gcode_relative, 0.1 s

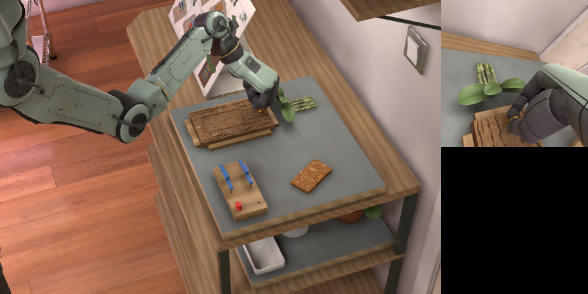R 729 60 74, 1 0 -100, 43 -90 0, 0, tips 14 46 147, 23 65 148, 8 53 78, -13 50 69. Base. Camera -204 -1039 1372, 41 57 -71, 79 -62 -4

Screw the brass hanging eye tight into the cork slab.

G91 G1 X0.0 Y0.0 Z0.0 A0.0 B-0.1 C-3.7 S0.3
M100 (middle) 0.0 0.3 1.4
